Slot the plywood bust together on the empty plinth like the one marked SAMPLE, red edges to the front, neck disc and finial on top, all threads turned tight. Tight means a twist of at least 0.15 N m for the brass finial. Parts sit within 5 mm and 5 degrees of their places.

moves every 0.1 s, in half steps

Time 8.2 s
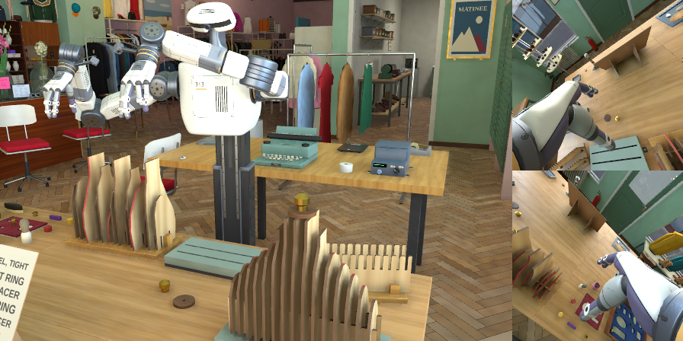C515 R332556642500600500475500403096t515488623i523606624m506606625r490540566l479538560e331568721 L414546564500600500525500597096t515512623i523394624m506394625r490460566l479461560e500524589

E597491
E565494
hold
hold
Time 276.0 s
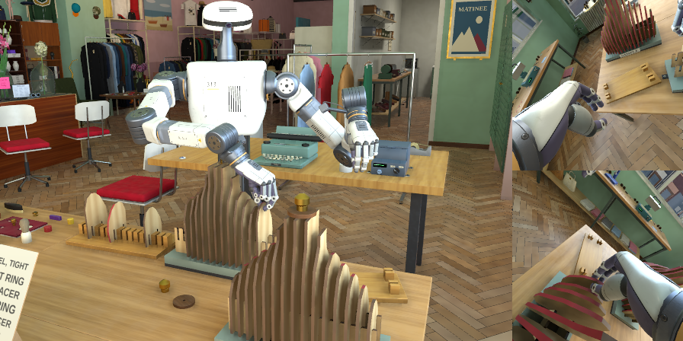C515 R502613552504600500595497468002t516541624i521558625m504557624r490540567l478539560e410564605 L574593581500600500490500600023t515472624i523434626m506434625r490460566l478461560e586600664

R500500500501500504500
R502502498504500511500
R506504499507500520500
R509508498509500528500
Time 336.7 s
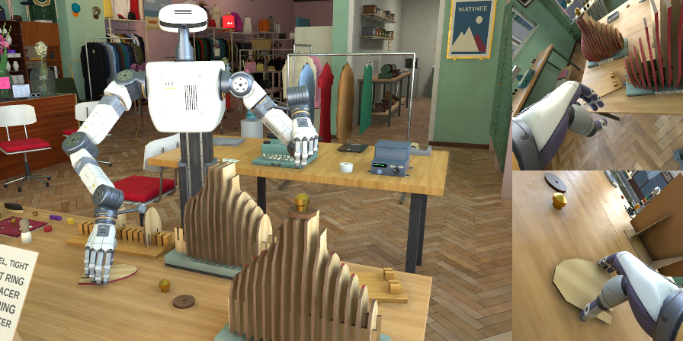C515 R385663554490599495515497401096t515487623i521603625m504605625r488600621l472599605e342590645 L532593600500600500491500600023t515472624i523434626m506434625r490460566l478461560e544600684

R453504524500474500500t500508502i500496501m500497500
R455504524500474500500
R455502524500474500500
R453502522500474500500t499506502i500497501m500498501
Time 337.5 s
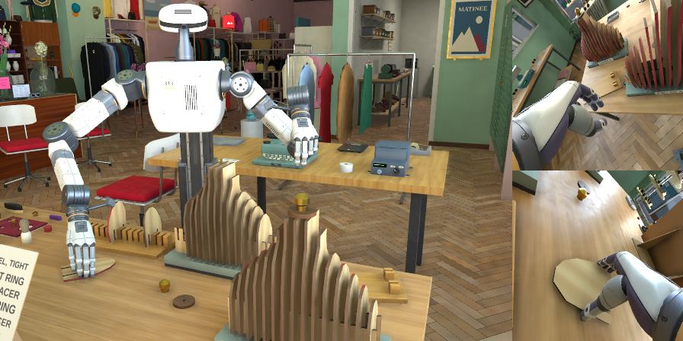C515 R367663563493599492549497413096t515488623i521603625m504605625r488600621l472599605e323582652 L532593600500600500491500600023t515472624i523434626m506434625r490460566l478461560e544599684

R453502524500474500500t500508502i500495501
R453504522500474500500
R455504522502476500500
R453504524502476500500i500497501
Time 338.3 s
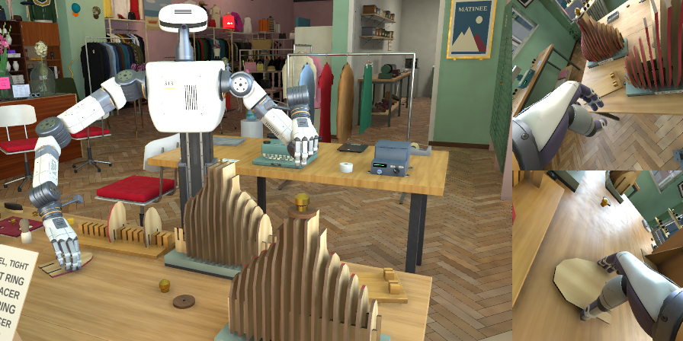C515 R349663572496599490576497435096t515488623i522604625m504605625r488600621l472599605e313578660 L532593600500600500491500600023t515472624i523434626m506434625r490460566l478461560e544599684

R449506525502476500500t500506502i499494502m500497501
R449506525502476500500
R449506525500478500500
R451506524500480500500i500495502
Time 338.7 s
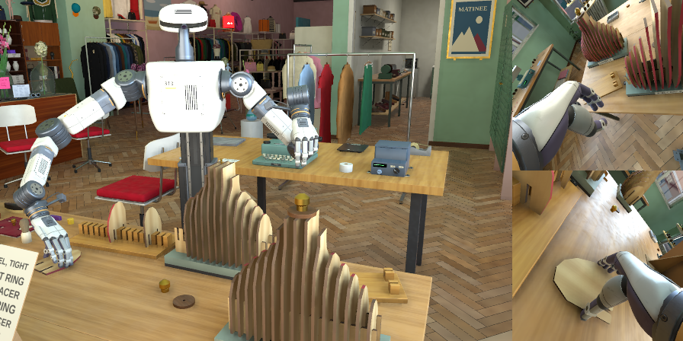C515 R340663576497599489586496448096t515489623i521604625m503605625r488600621l472599605e312580664 L532593600500600500491500600023t515472624i523434626m506434625r490460566l478461560e544599684

R451506524502482500500t501504501i500496501
R451508524502482500500i500497501m500498500
R449508523502482500500i500495501m500497500
R451506524502484500500t500507502
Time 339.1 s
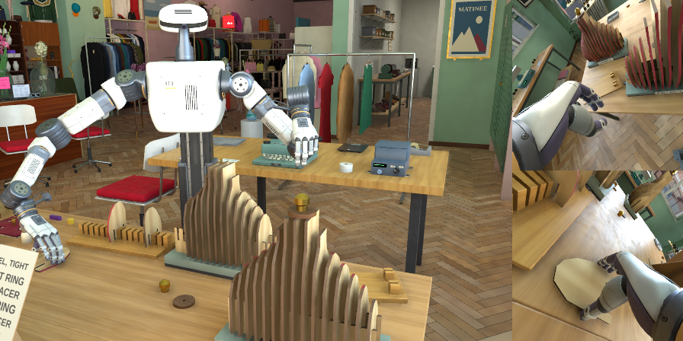C515 R330663581499599489591496459096t515488623i521604625m503605625r488600621l472599605e311580665 L532593600500600500491500600023t515472624i523434626m506434625r490460566l478461560e544599684

R455506522502486500500t500505502i500496502
R465508516502488500500t500504501i500497501m501498500
R475508512502492500500i500498501m501499501
R486506508t501505502i500496502m501497501
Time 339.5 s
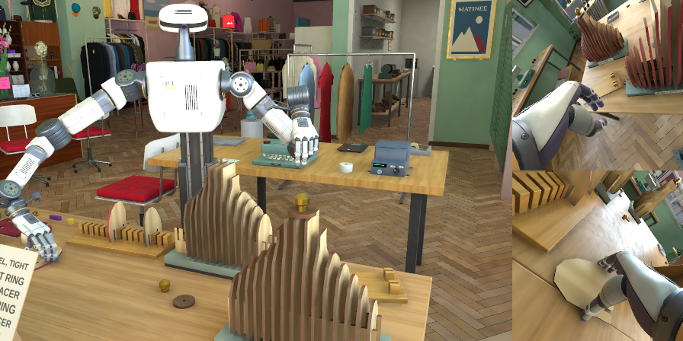C515 R324663583500599489594496466096t514488623i521604625m504605625r488600621l472599605e311580665 L532593600500600500491500600023t515472624i523434626m506434625r490460566l478461560e544599684

Rt501504502i500497501m500498501
Rt501503501i500497501
Rt501502501i500498501
Rt501505502i500494502m500496501
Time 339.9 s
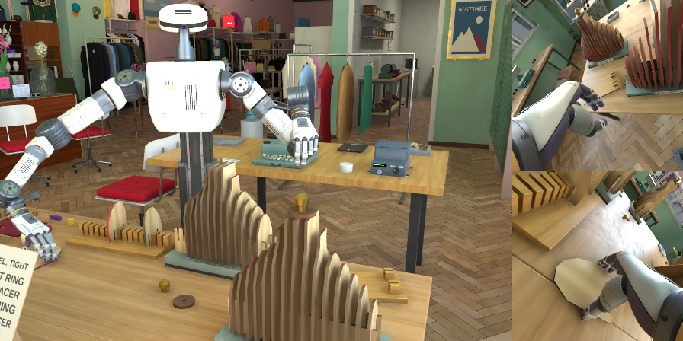C515 R324663584500599489594496466096t514488623i521604625m504606625r488600621l472599605e311580666 L532593600500600500491500600023t515472624i523434626m506434625r490460566l478461560e544599684

Ri500495502
Rt502506502i500494502
R495506503
R489506506
R479506512m500497500
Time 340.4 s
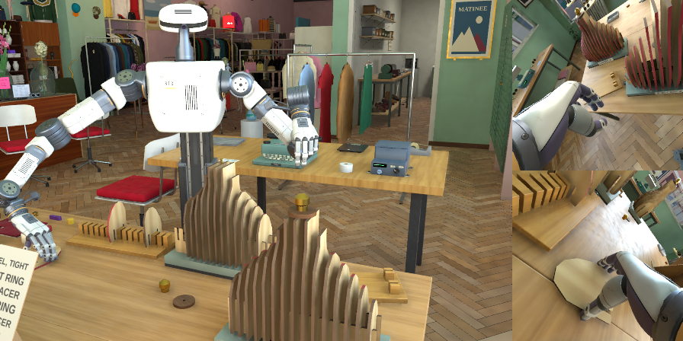C515 R323663584500599489594496466096t515488623i521603625m504605626r488600621l472599605e310580666 L532593600500600500491500600023t515472624i523434626m506434625r490460566l478461560e544599684

R470508519
R465508524
R462508528
R466508528
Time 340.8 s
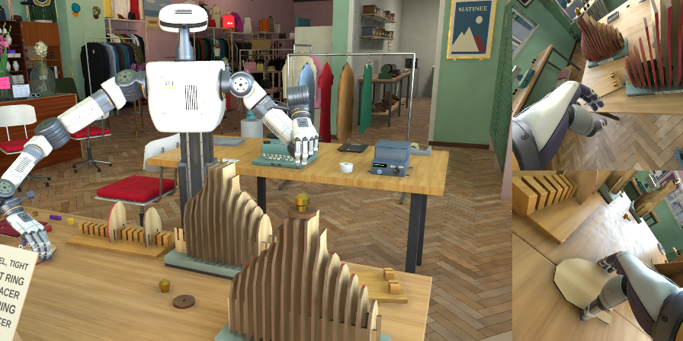C515 R317663588500599489594496466096t515488623i521603625m503605625r488600621l472599605e308580669 L532593600500600500491500600023t515472624i523434626m506434625r490460566l478461560e544599684

R472508529502502500500
R482508531
R488508530
R497508530t501506502
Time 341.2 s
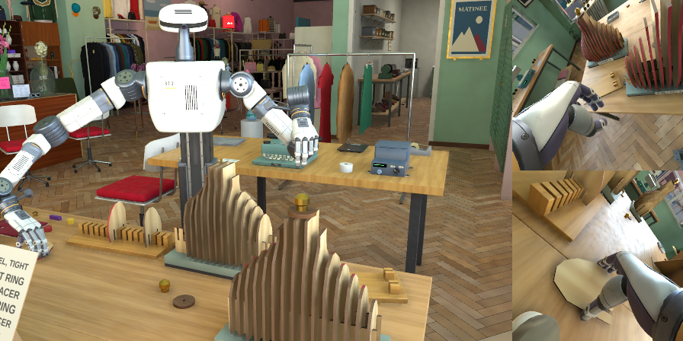C515 R313663593500599489594496465096t515488623i521603625m503605625r488600621l472599605e305579673 L532593600500600500491500600023t515472624i523434626m506434625r490460566l478461560e544599684

R503508529
R507508526
R507508520
R506508513
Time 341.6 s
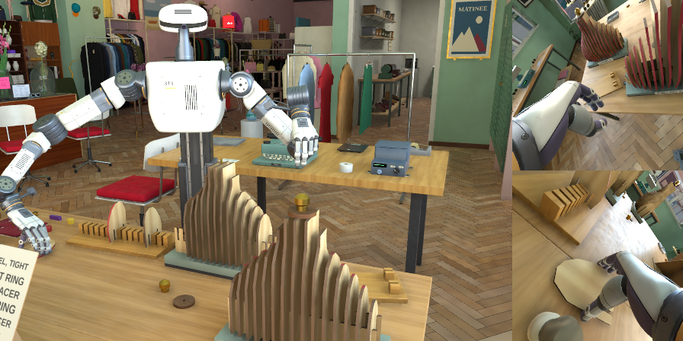C515 R314663598499599489594497465096t514488623i521603625m503604625r488600621l472599605e303578678 L532593600500600500491500600023t515472624i523434626m506434625r490460566l478461560e544599684

R504508509
hold
hold
Rt503508502
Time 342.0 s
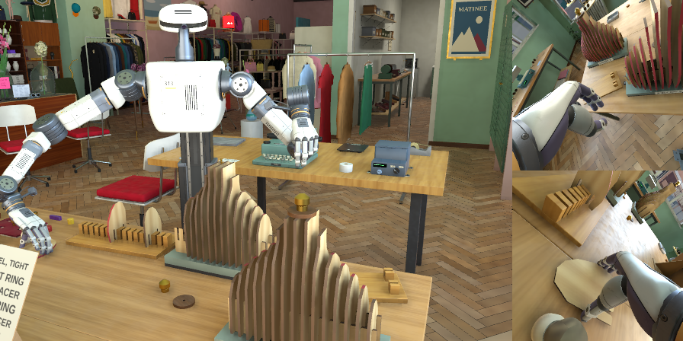C515 R314663598499599489594497465096t513487623i521603625m503604625r488600621l472599605e302578679 L532593600500600500491500600023t515472624i523434626m506434625r490460566l478461560e544599684

hold
Rt504508502
R500500500500500500500t502506502i500497501m500498501l500499501
R500502500t500502501i500499500m500499500l500500501
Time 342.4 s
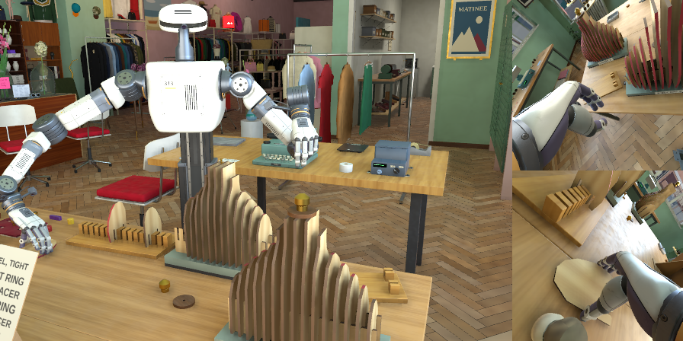C515 R314663598499599489594497465096t515487623i521603625m503604625r488600621l472599605e302577679 L532593600500600500491500600023t515472624i523434626m506434625r490460566l478461560e544599684

R502504502502500500500t499499500i500501500m500501500r500501500l500501499
R504500503t499497498i500503499m500504499r500504500l500504498
R502492502t499495497i500506497m500506498r500506500l499508496
R500476500l500501499
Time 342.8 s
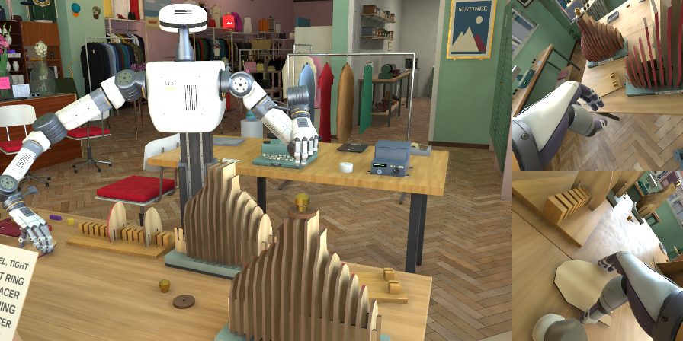C515 R314662599499599490594497465096t514483621i521605624m503609624r488604622l472603603e302577679 L532593600500600500491500600023t515472624i523434626m506434625r490460566l478461560e544599684

R500464498t500498499i500506497m500504498r500509497l500502499
R500462498500506500500t501500500l501502498
R500470498500512500500m501501499r500505498
R500484498502522500500m501500500l500504498
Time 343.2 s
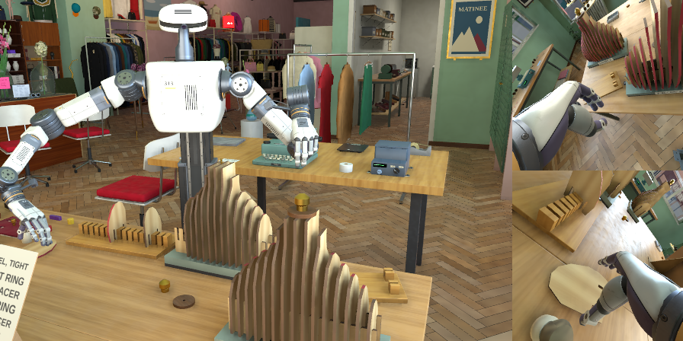C515 R314655598498599490592497460096t514483620i521606624m504611622r488612619l473602604e299573682 L532593600500600500491500600023t515472624i523434626m506434625r490460566l478461560e544599684

R501496496502528502500l499504497
R501500494502534502500
R499500494499538504500l500504498
R499500496502540502500
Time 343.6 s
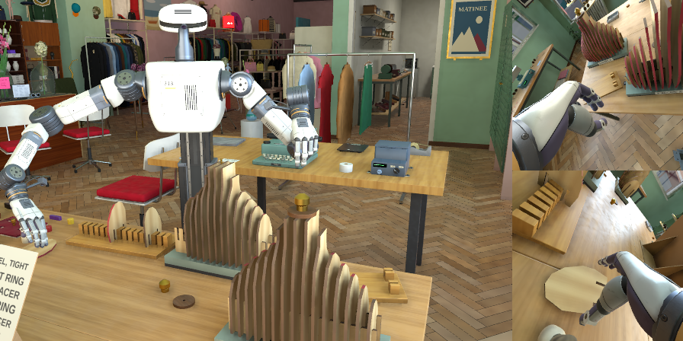C515 R314655597494599492579500439096t515483620i521606624m504611623r488612619l473605602e297571686 L532593600500600500491500600023t515472624i523434626m506434625r490460566l478461560e544599684

R499502496502538502500
R501500494502538502500l499503498e491480504
R501500494503538505500
R499500492504540503500
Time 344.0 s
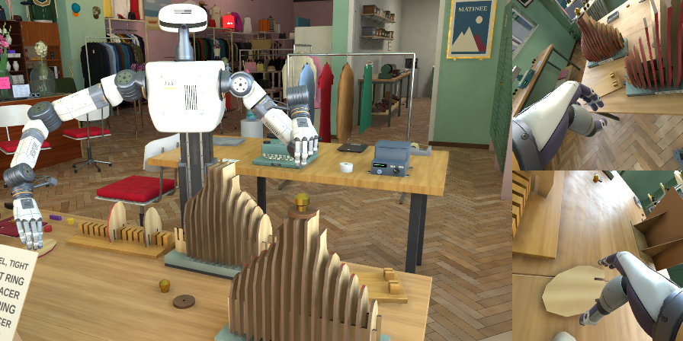C515 R314655596490599496560503420096t515483620i521606624m504611623r488612619l472608599e295567687 L532593600500600500491500600023t515472624i523434626m506434625r490460566l478461560e544599684

R499500492502540502500
R499500494502540502500
R501500494502538502500
R501502494504538501500
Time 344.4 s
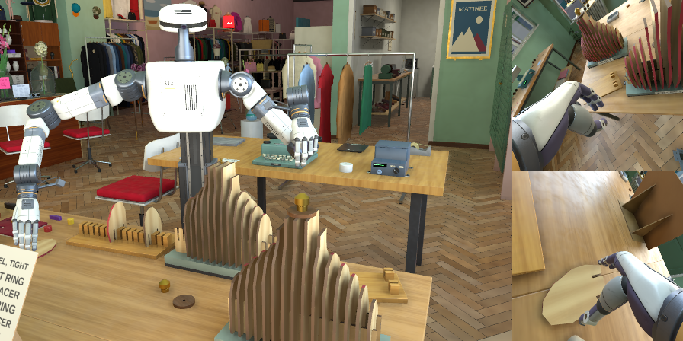C515 R314655595488599500536505407096t515483620i521606624m504611623r488612619l472609599e295565687 L532593600500600500491500600023t515472624i523434626m506434625r490460566l478461560e544599684

R499500494504540501500
R499500494504540501500
R497500493504540501500
R498500491502540500500
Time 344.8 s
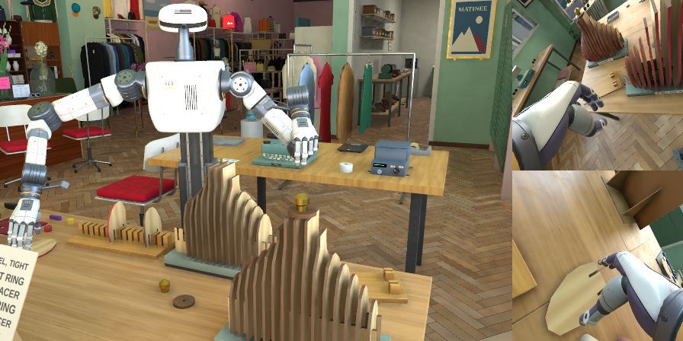C515 R313655594489599506509507401096t515483620i521606624m504611623r488612619l472609599e296567686 L532593600500600500491500600023t515472624i523434626m506434625r490460566l478461560e544599684

R499500492504540501500e508512489
R499500494504538501500e508512487
R498498491504538501500
R499502494504538501500
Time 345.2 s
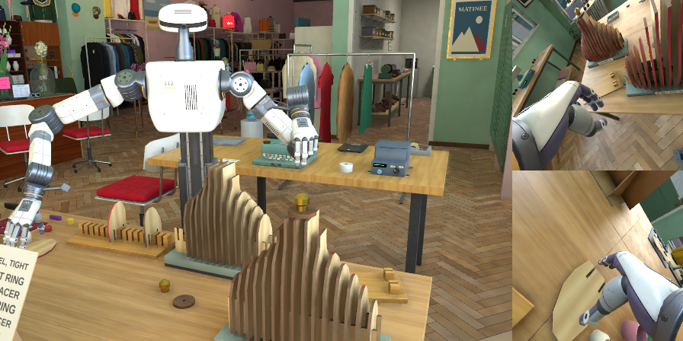C515 R313655593491599512482510402096t515483620i521606624m504611623r488612619l472609599e297570684 L532593600500600500491500600023t515472624i523434626m506434625r490460566l478461560e544599684

R497500493504540501500
R497502493502536500500
R497502493502532500500
R499508496502524500500
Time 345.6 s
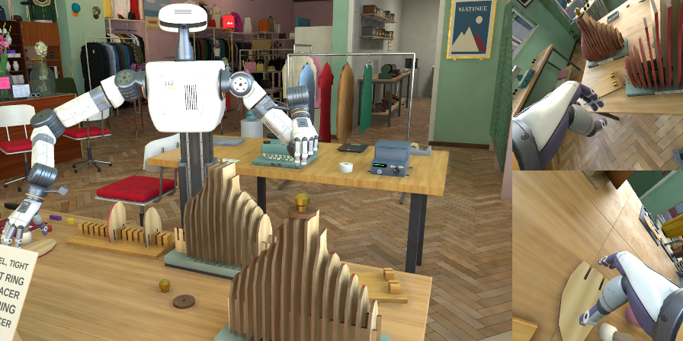C515 R313656592494599515459512409096t515483620i521607624m504611623r488612619l472609599e300574681 L532593600500600500491500600023t515472624i523434626m506434625r490460566l478461560e544599684

R498514498502516500500
R500520500502508500500
R500522500
R500524500
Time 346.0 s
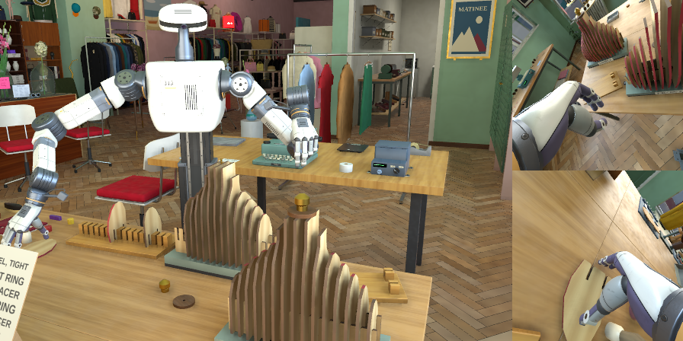C515 R312659592495599516454512412096t515483620i521607624m504611623r488612619l472609599e302576679 L532593600500600500491500600023t515472624i523434626m506434625r490460566l478461560e544599684

R502522500500500500500
R502514500
Ri501504497
Ri501505497
Ri501506496
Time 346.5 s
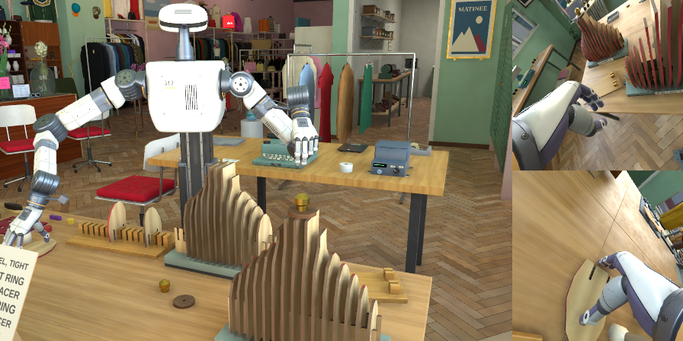C515 R313662592495599516454512412096t515483620i521607624m504611623r488612619l472609599e303578679 L532593600500600500491500600023t515472624i523434626m506434625r490460566l478461560e544599684

Ri501507495
Ri501508494
hold
R500504502i500500501
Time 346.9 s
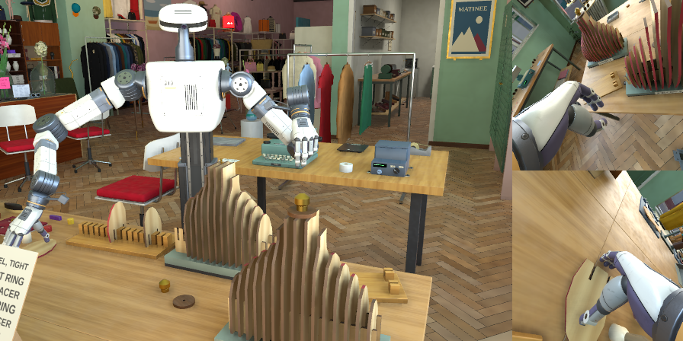C515 R313662592495599516454512412096t515483620i522614618m504611623r488612619l472609599e303578679 L532593600500600500491500600023t515472624i523434626m506434625r490460566l478461560e544599684

R499502504500502498500i500497503
R502502509500504498500m500501500
R504500513502506498500
R505500517
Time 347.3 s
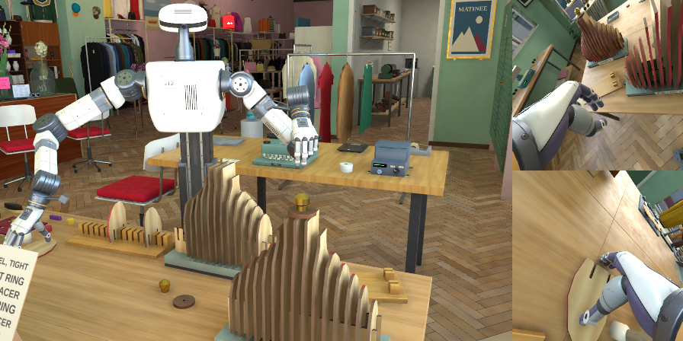C515 R313662593496599516452512413096t515482620i521611621m504613622r488612619l472609599e302578680 L532593600500600500491500600023t515472624i523434626m506434625r490460566l478461560e544599684

R506500521502504500500m500498501
R511500526
R513500531500502500500m500498501
R516500535
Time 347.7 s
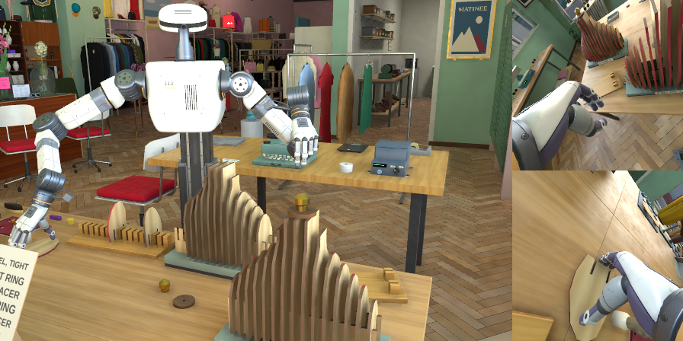C515 R315661598496599516450512414096t515483620i521611621m504612623r488612619l472609599e301577683 L532593600500600500491500600023t515472624i523434626m506434625r490460566l478461560e544599684

R517500540m500498500
R519500542m500498500
R517500542
R517498540
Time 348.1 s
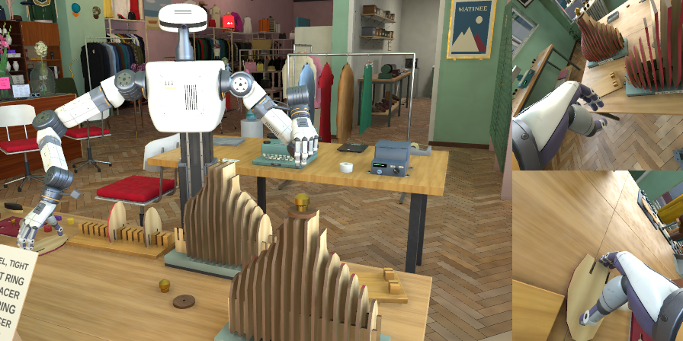C515 R319661606496599516450512414096t515483620i521611621m504611623r488612619l472609599e299575688 L532593600500600500491500600023t515472624i523434626m506434625r490460566l478461560e544599684

R517500542m500501500
R517500540
R515502537
R513502529
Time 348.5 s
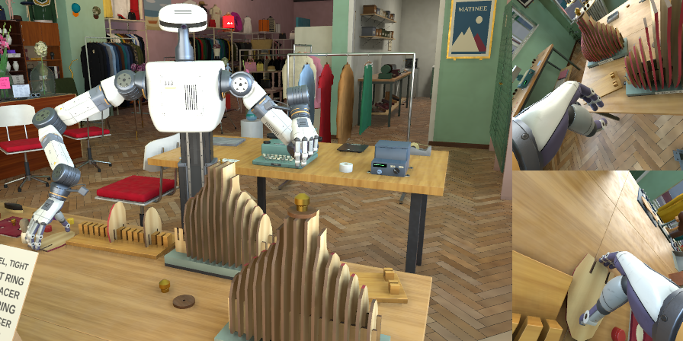C515 R322661614496599516450512414096t515483620i521611621m504612623r488612619l472609599e297573692 L532593600500600500491500600023t515472624i523434626m506434625r490460566l478461560e544599684

R509500520
R504498511m500499500
hold
hold
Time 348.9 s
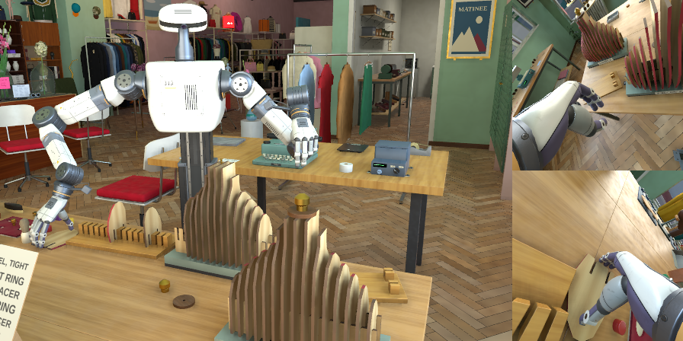C515 R323661617496599516450512414096t515483620i521611621m504611623r488612619l472609599e296573693 L532593600500600500491500600023t515472624i523434626m506434625r490460566l478461560e544599684

R500502500
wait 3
R502500502
R504500509
R507502520
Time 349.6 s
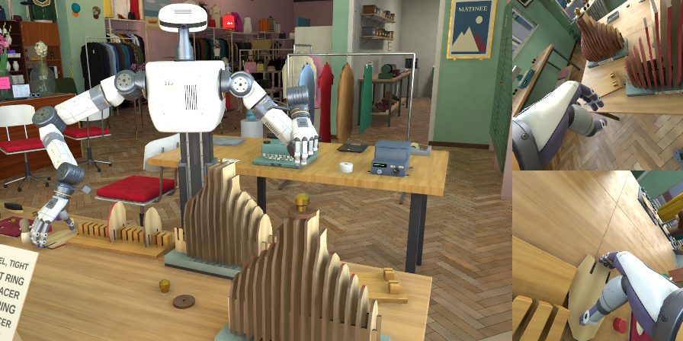C515 R324661618496599516450512414096t515483620i521611621m504612623r488612619l472609599e296573693 L532593600500600500491500600023t515472624i523434626m506434625r490460566l478461560e544599684

R509502528
R512502535
R514502537500498500500
R515502539
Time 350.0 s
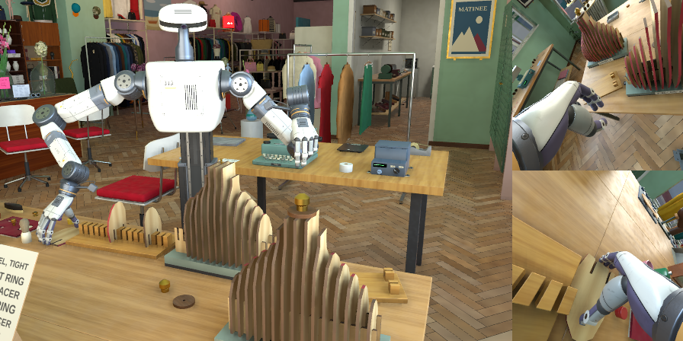C515 R326662625496599516451512414096t515483620i521611621m504612622r488612619l472609599e295571696 L532593600500600500491500600023t515472624i523434626m506434625r490460566l478461560e544599684

R515502539
R515500541
R515498539
R514498537
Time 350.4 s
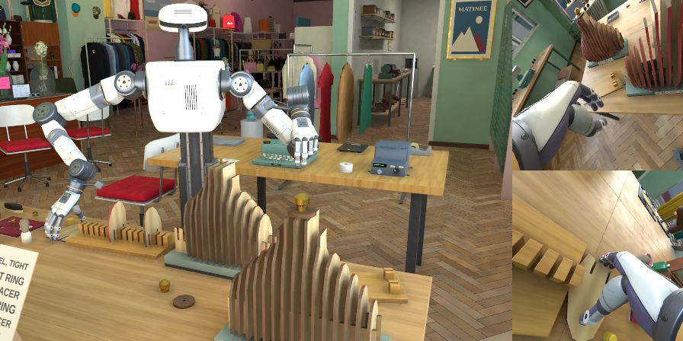C515 R329661633496599516451512414096t515483620i522611621m504612622r488612619l472609599e294569700 L532593600500600500491500600023t515472624i523434626m506434625r490460566l478461560e544599684

R512498533502498498500
R509500526
R509500518500498500500
R504502511
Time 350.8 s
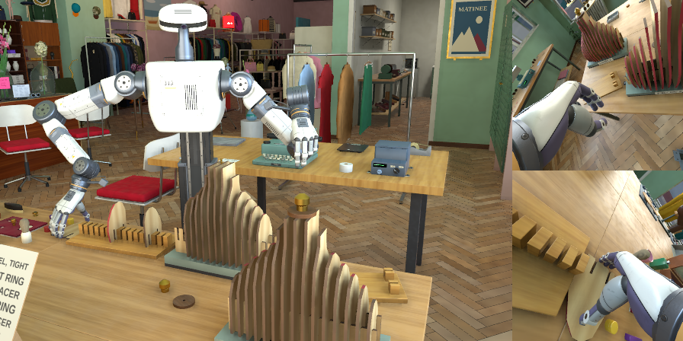C515 R331661638496599516452512413096t515483620i522611621m504612623r488612619l472609599e293568702 L532593600500600500491500600023t515472624i523434626m506434625r490460566l478461560e544599684

R501502506
hold
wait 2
R502500502
R504502509
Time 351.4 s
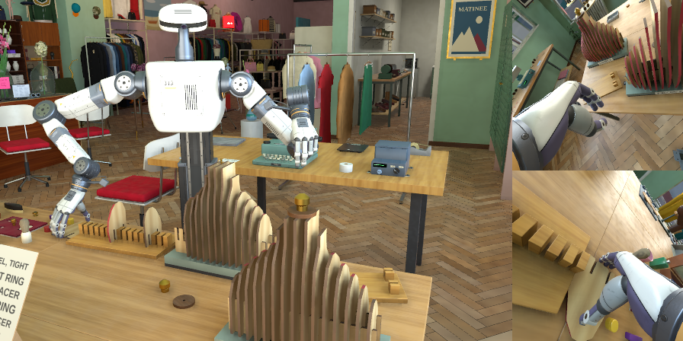C515 R331661638496599516452512413096t515483620i522611621m504612623r488612619l472609599e293567702 L532593600500600500491500600023t515472624i523434626m506434625r490460566l478461560e544599684

R508502522
R514502533
R517502542
R518500544
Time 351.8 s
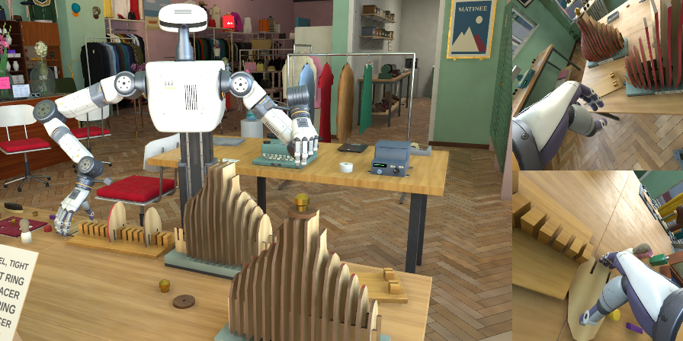C515 R333662644496599516452512413096t515483620i522611621m504612622r488612619l472609599e293567704 L532593600500600500491500600023t515472624i523434626m506434625r490460566l478461560e544599684

R516498546
R518498546
R519498542
R517500540
